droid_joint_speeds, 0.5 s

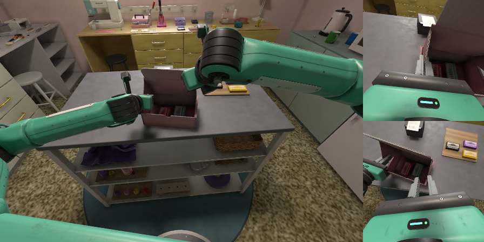R joints 96 24 -77 118 -120 90 61, 545 11 1034, 65 21 -73, 46 -87 15, 22. L joints 62 53 -69 126 -164 76 73, 622 220 916, 90 1 -44, 1 -100 0, 2. Torso joints 505. Base. Head 7 46. Camera 115 4 1302, 70 9 -71, 12 -99 0

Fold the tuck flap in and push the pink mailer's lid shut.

[0.06, 0.04, 0.14, -0.21, 0.48, -0.14, -0.88, 0.53, 0.00, 0.00, 0.00, 0.00, 0.00, 0.00, 0.00, 1.00, 0.000, 0.000, 0.000, 0.000, 0.00, 0.00]
